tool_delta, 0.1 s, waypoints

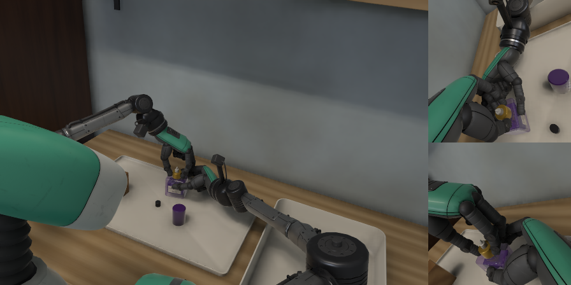R -50 586 814, -89 42 19, 21 0 98, 34, tips 15 21 124, 24 70 125, 7 70 125, -10 43 56, -22 42 51. L -58 556 814, 0 100 -1, -100 0 -2, 20, tips 17 -30 125, 23 -65 126, 6 -63 125, -10 -40 58, -22 -40 52. Base. Camera 638, 4 48 87, 100 -9 0

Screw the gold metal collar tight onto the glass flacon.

R499501500499499501485t500527492i498487497m498488496r500499501l500500500 L500500501499500481503t499501500i500498500m500498500r500500500l500500500 B500500499
